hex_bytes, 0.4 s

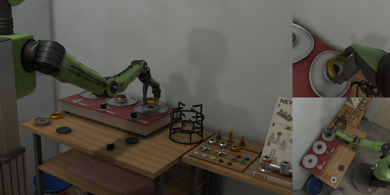R 37 622 1938, 5 100 -5, 64 1 77, 79, tips 15 1 125, 24 95 126, 6 95 125, -10 43 56. Base. Camera 1559, 1 30 95, 100 -2 0

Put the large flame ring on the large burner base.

8108018DD80080080054B7F775F8067FE8597FA7FF851806800800800800800800
